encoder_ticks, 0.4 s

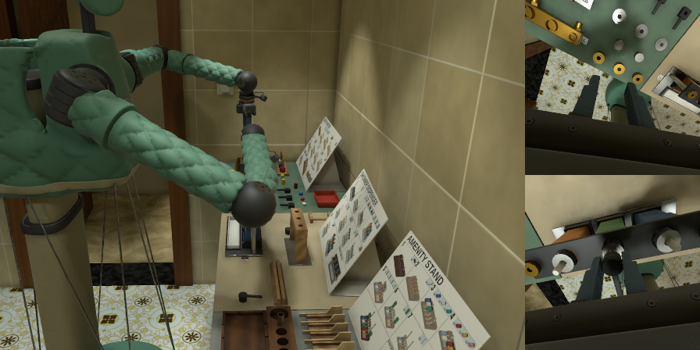R joints 63 20 -85 116 -115 96 92, 552 109 186, 0 0 -100, 1 -100 0, 26. L joints 109 89 -117 127 84 -83 -125, 537 508 311, 0 0 -100, 28 -96 0, 35. Torso joints 844. Base. Camera 516 -1446 835, 4 93 -35, 100 -4 1
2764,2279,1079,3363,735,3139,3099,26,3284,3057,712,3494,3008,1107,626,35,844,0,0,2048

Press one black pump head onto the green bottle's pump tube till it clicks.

2761,2280,1075,3358,730,3134,3095,0,3284,3056,712,3493,3009,1107,625,35,843,0,0,2048
